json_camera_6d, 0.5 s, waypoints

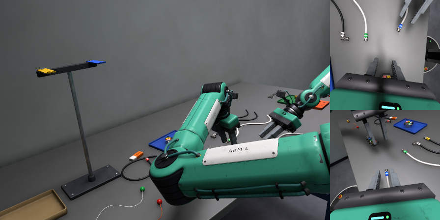R 382 101 985, -75 66 4, -23 -31 92, 28. L 235 115 947, 34 82 47, 53 24 -81, 40. Camera 1351, -9 -94 -33
{"right": {"position": [0.382, 0.101, 0.985], "rotation": [-0.624, -0.679, -0.387, -0.232, -0.312, 0.921], "gripper": 0.028}, "left": {"position": [0.235, 0.115, 0.947], "rotation": [0.777, -0.526, 0.346, 0.527, 0.243, -0.815], "gripper": 0.040}}

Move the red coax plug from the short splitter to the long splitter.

{"right": {"position": [0.382, 0.101, 0.985], "rotation": [-0.624, -0.679, -0.387, -0.232, -0.312, 0.921], "gripper": 0.028}, "left": {"position": [0.223, 0.114, 0.934], "rotation": [0.762, -0.532, 0.369, 0.551, 0.234, -0.801], "gripper": 0.040}}
